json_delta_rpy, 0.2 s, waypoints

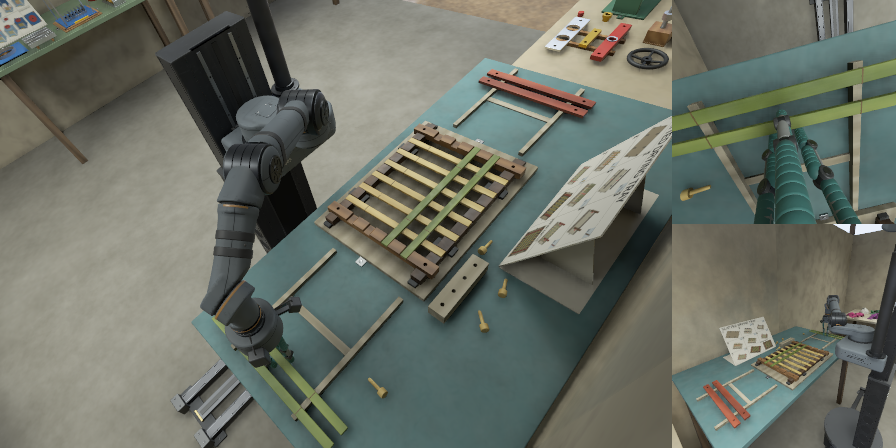R 481 -383 16, 0 0 -100, -88 -48 -1, 30. Base. Camera 897 -393 869, -53 33 -78, 70 69 -18

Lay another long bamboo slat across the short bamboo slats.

{"arm": {"position": {"x": 0.0, "y": 0.0, "z": 9.0}, "grip": 0.16}}
